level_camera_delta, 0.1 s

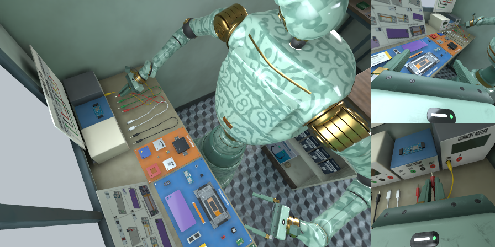R -283 887 604, -75 54 -38, -46 0 89, 10. L 309 785 22, -88 29 37, 38 -3 93, 110. Base. Camera 961, 6 90 44, 100 -7 0

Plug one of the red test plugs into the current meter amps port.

R466503539500497500490 L500500500 B500500500
